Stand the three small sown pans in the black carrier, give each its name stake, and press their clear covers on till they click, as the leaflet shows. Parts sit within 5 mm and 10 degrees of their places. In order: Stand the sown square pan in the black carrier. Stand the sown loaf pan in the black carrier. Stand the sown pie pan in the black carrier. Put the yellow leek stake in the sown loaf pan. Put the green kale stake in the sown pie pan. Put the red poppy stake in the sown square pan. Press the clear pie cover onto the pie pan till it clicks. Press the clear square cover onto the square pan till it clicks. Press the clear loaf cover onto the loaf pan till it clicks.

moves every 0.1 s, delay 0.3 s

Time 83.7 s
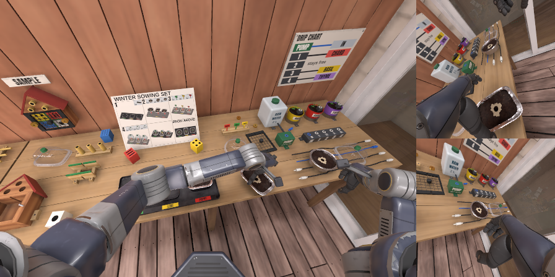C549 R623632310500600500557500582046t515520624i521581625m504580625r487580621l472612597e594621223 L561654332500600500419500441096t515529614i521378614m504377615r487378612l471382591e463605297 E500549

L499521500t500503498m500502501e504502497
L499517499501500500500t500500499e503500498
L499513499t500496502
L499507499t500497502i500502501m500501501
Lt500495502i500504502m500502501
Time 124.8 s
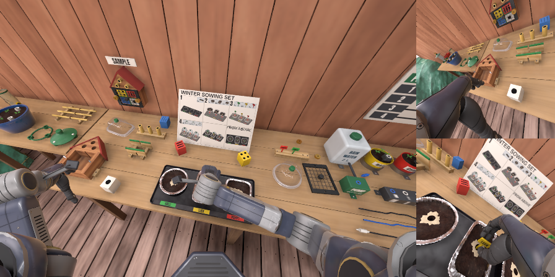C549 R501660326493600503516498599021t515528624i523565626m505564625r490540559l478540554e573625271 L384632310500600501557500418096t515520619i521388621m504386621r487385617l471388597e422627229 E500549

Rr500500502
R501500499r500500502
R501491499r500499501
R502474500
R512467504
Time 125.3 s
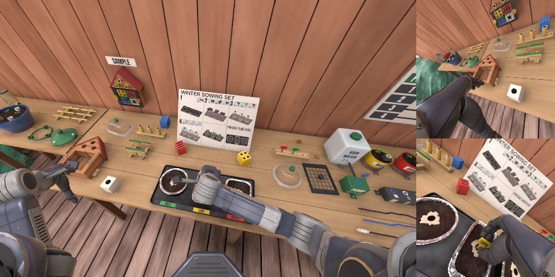C549 R501660326493600503516498599023t515528624i523565626m506565625r490541565l478539559e573625271 L384632310500600501557500418096t515520619i521388621m504386621r487385617l471388597e422627229 E500549

R529476510500500499500e516495501
R543486515e525497491
R550494517e527499482
R551499518499501499500e525499480
R550500518e523497482
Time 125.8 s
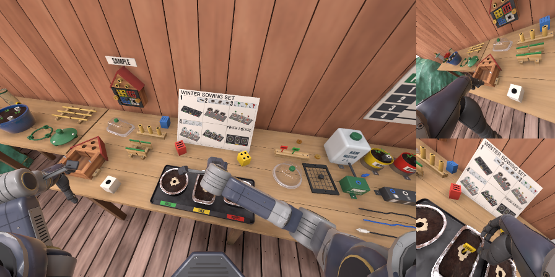C549 R507649329494600503516498599023t515528624i523565626m506565625r490540566l478539559e576623273 L384633310500600501557500418096t515520619i521388621m504386621r487385617l471388597e422627229 E500549

R550500519e523495484
R551500519500500499500e522494486
R551499518e520493489
R551499518500501499500e519491491
R551499518e518490494
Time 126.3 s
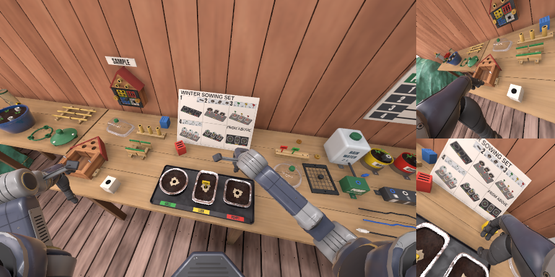C549 R537648340495600502517499599023t515528624i523565626m506565625r490540566l478539559e590622263 L384633310500600501557500418096t515520619i521388621m504386621r487385617l471388597e422627229 E500549

R551500518500501499500e518489496
R550500518
R551499519500500499500
R551499519
R550499518500501499500e515484505
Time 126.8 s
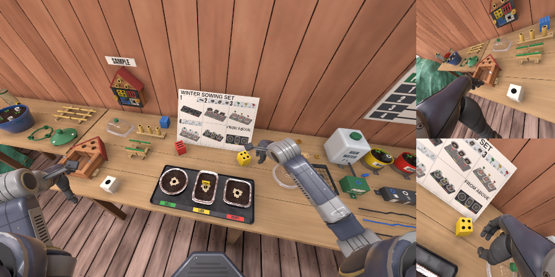C549 R565648351497600501518499598023t515528624i523565626m506565625r490540566l478539559e600617258 L384632310500600501557500418096t515520619i521388621m504386621r487385617l471388597e422627229 E500549

R550499518500501499500e515483507
R550499518e512484508
R550500518500500499500e510484510
R550499518e509483513
R547499517500501499500e507484515
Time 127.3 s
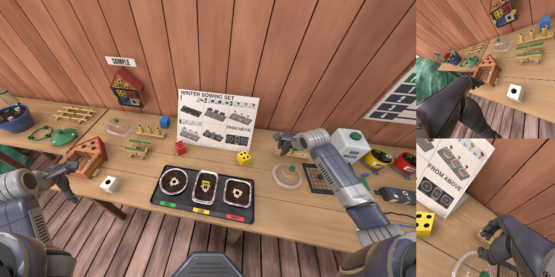C549 R593648362498600500518500598023t515528624i523565626m506565625r490540566l478539559e608609260 L384632310500600501557500418096t515520619i521388621m504386621r487385617l471388597e422627229 E500549

R543499516e505485516
R531499511
R514498504501500499500
hold
hold
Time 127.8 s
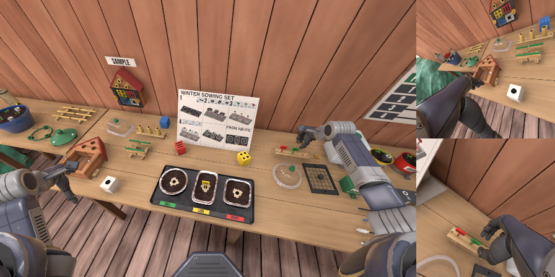C549 R619648371499600499519501598023t515528624i523565626m506565625r490540566l478539559e613600267 L384632310500600500557500418096t515520619i521388621m504386621r487385617l471388597e422627229 E500549

hold
hold
R494511503500498500500
R490522506500496499500
R492526505500497499500
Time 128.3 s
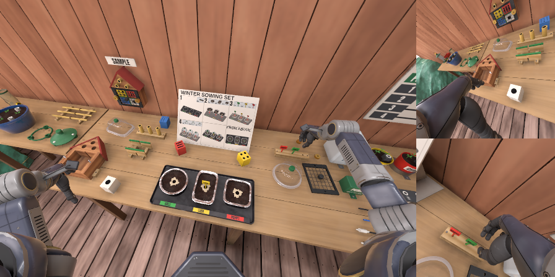C549 R620648372500600500519500598023t515528624i523565626m506565625r490540566l478539559e613599268 L384632310500600501557500418096t515520619i521388621m504386621r487385617l471388597e422627229 E500549

R496524501
R499519499
R500514499
R500507499
R500501499
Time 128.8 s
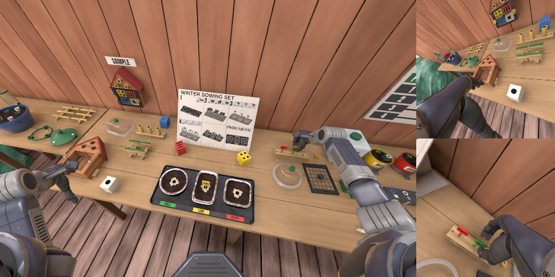C549 R617659374500600500515500599023t515528624i523565626m506565625r490540566l478539559e609602270 L384632310500600500557500418096t515520619i521388621m504386621r487385617l471388597e422627229 E500549

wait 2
Rt500505500i500494500m500495500
hold
Ri500494500m500495500
Rt500504500i500494500m500495500
Rt500504500i500494500m500495500
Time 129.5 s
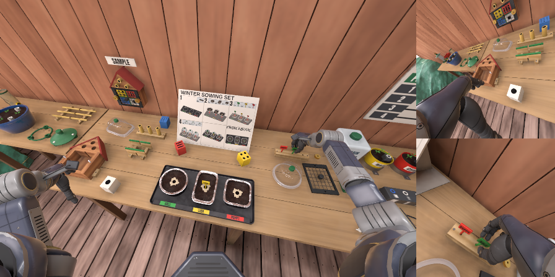C549 R617663374501600500515500599018t515530624i523563626m506563625r490540566l478539559e608603271 L384632310500600501557500418096t515520619i521388621m504386621r487385617l471388597e422627229 E500549

Rt500504500i500493500m500495500
Rt500504500i500494499m500495500
Rt500504500m500495500
Rt500503499m500499499
Rt501509496i499496498m500497497r500500498l501500499
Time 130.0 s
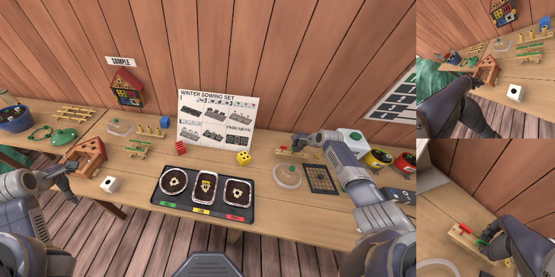C549 R617663374501600500515500599004t515536624i524554626m506555626r490540566l478539559e608603271 L384632310500600501557500418096t515520619i521388621m504386621r487385617l471388597e422627229 E500549

Rt501515494i498493497m500495496r500500497l501501497
hold
Rr500500497
Rr500500497l500500498
Rt502513496l500500498
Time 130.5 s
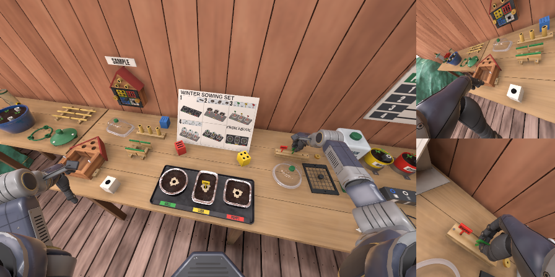C549 R617663374501600500515500599001t515537624i524552625m507554625r490540563l479540557e608603271 L384632310500600500557500418096t515520619i521388621m504386621r487385617l471388597e422627229 E500549

Rr500500497l500500498
Rl500501498
Rr500501497l500501498
R500497499
R500492499l500501498
R500486499r500501499
R500482499e507492499
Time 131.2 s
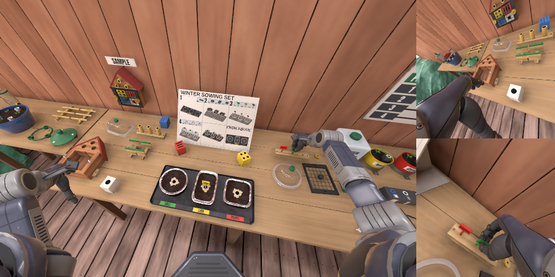C549 R617663374501600500515500599001t515538624i524552625m507554625r490540558l478541553e608603271 L384632310500600501557500418096t515520619i521388621m504386621r487385617l471388597e422627229 E500549

R499475498
R497466498r499501499
R488461496
R473462492
R461471488e503498495
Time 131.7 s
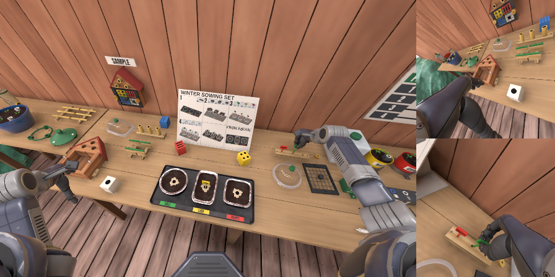C549 R617655374501600500515500599000t515538624i524552625m507554625r490542557l478542551e611600270 L384632310500600500557500418096t515520619i521388621m504386621r487385617l471388597e422627229 E500549

R453485485e499504496
R448495484e494509498
R446499485e491511501
R446500485500501501500e490510504
R447500485
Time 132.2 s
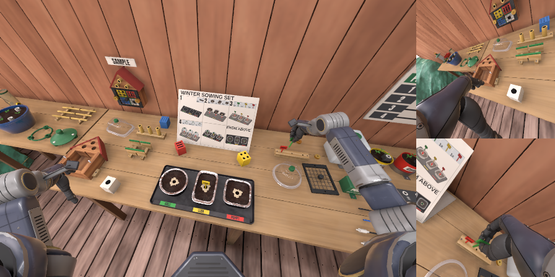C549 R601638369501600500515499599000t515538624i524552625m507554625r490542556l478542551e613600267 L384632310500600501557500418096t515520619i521388621m504386621r487385617l471388597e422627229 E500549

R448499485
R447499484
R447500484e485505515
R447500484e484503518
R448500484500501500500e481504520
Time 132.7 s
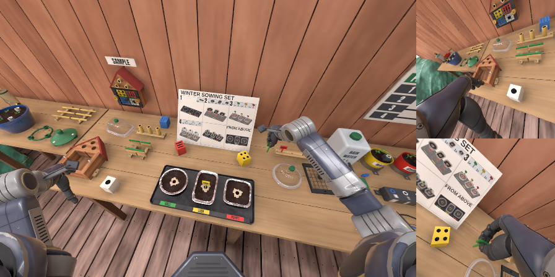C549 R572638361500600501516499599000t515538624i524552625m507554625r490542556l478542551e607606269 L384632310500600500557500418096t515520619i521388621m504386621r487385617l471388597e422627229 E500549

R448500484e478504521
R448499485e475502523
R448499485e472501524
R448499484e469500524
R448499484e466499523
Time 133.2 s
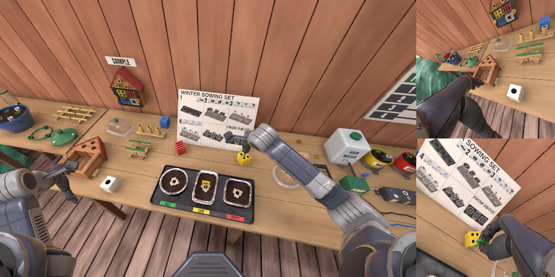C549 R543638353500600501517499598000t515538624i524552625m507554625r490542556l478542551e597608278 L384632310500600500557500418096t515520619i521388621m504386621r487385617l471388597e422627229 E500549

R448500485e463497522
R448500484500501501500e461496520
R448499484t503513495r500501500e458494519
R448499484e456493516
R449499485e454492513
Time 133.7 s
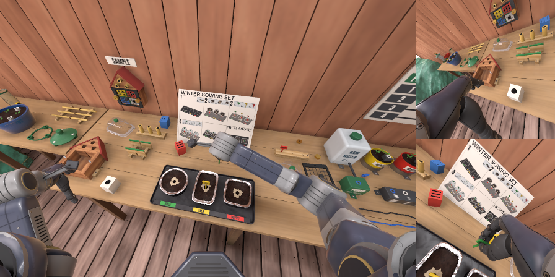C549 R516638346500600500517500598000t515538624i524552625m507554625r490542556l478542551e580608291 L384632310500600500557500418096t515520619i521388621m504386621r487385617l471388597e422627229 E500549

R449500485500500500500e453491510
R449501484e452490506
R449503484500501501500e452490502
R458512487
R474526491
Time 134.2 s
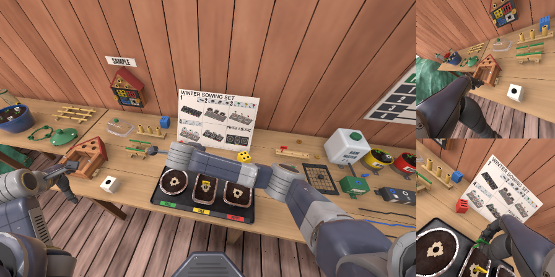C549 R484638337500600500519500598000t516538624i524553626m507554625r490543556l478542551e555604299 L384633310500600500557500418096t515520619i521388621m504386621r487385617l471388597e422627229 E500549

R489527495
R498514498
hold
hold
hold
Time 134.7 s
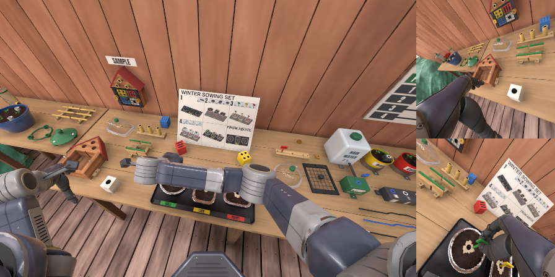C549 R465647331500600500520500598000t516538624i524553626m507554625r490543556l478542551e539603297 L385632310500600501557500418096t515520619i521388621m504386621r487385617l471388597e423627229 E500549

hold
hold
hold
R503499499
hold
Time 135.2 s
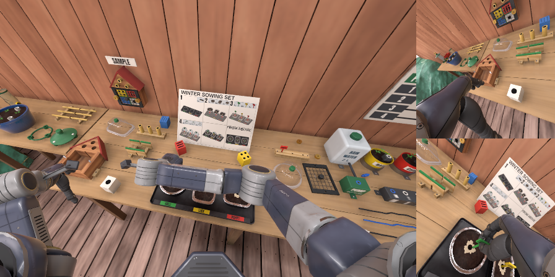C549 R465648331500600500519500598000t516538624i524553626m507554625r490543556l478542551e538604297 L385632310500600501557500418096t515520619i521388621m504386621r487385617l471388597e422627229 E500549

hold
hold
R501503500501505500500
R501508501502510500500
R501514500502510500500
R501518500501507500500
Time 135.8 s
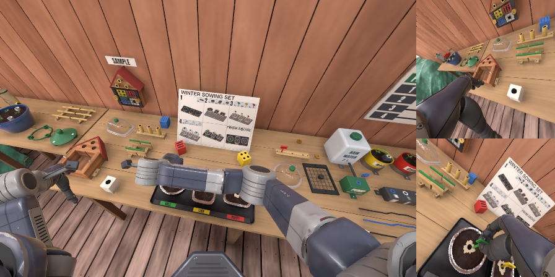C549 R465648331500600500519500598000t516538624i524553626m507554625r490543556l478542551e539604297 L385632310500600501557500418096t515520619i521388621m504386621r487385617l471388597e422627229 E500549

R501517500
R501514500
R501512499e499500499
R501511498
R501506499
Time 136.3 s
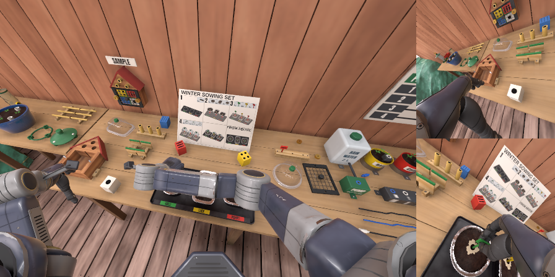C549 R466656332500600502533498594000t516538624i524553626m507554625r490543556l478542551e535605294 L385632310500600501557500418096t515520619i521388621m504386621r487385617l471388597e423627229 E500549

R501502499500501500500
hold
hold
hold
Lt500499500i501497498r500502501
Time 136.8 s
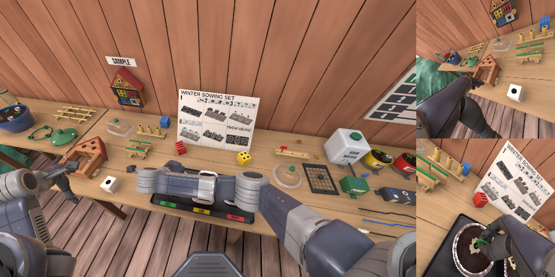C549 R466661332500600502533498594000t516538624i524553626m507554625r490543556l478542551e535606293 L385633310500600501557500418096t515520619i521388621m504386621r487385617l471388597e423627229 E500549

Lt500497502i501502501m500502502r500522503l501507504
Lt500494503i502505502m501505503r501559489l503537510
Lt500493504i502505502m502507504r502568464l506566492
Lt500494503i502503501m502506503r502549449l507563462
Lr502518460l505535457
Lr501503481l502508472
hold
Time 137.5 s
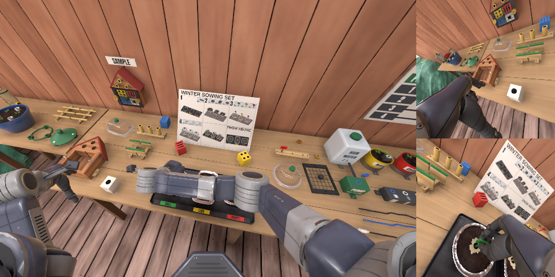C549 R466661332500600502533498594000t516538624i524553626m507554625r490543556l478542551e535606293 L385633310500600501557500418096t515517621i522393624m505389623r488427615l473411606e423627229 E500549

Rt501509497i499494498m499496498 Lt500496501i500502500m500504500r500500498l500500495
Rt500503499i500498499m500499499 Lt500489501i500510500m500512500
Rt500499500i500501500m500501500 Lm500512500
Rt500498500i500502500m500502500 Lt500487500m500512500
Rt500497500i500503500m500503500 Lt500488500i500507499m500512500
